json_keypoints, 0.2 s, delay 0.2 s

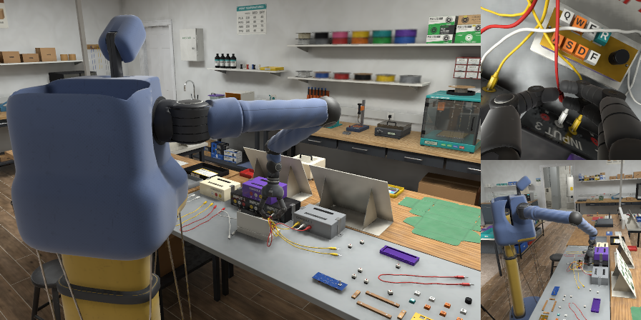R 644 -439 46, -20 2 -98, 8 100 0, 2, tips 0 -15 159, 15 7 160, -15 14 160. Base. Camera -1071 -642 890, 93 19 -30, 20 -98 -1
{"arm": {"points": [667.7, -441.5, 163.8, 643.2, -450.2, 46.1, 645.1, -428.1, 46.2], "thumb": [0.0, -14.5, 159.0], "index": [15.2, 6.6, 159.8], "middle": [-15.2, 13.8, 159.7]}, "base": [0.0, 0.0, 0.000]}

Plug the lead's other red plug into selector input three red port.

{"arm": {"points": [665.0, -441.4, 217.3, 663.1, -458.4, 97.3, 665.9, -424.1, 97.4], "thumb": [0.0, -19.5, 158.8], "index": [15.2, 17.8, 159.8], "middle": [-15.2, 17.3, 159.7]}}
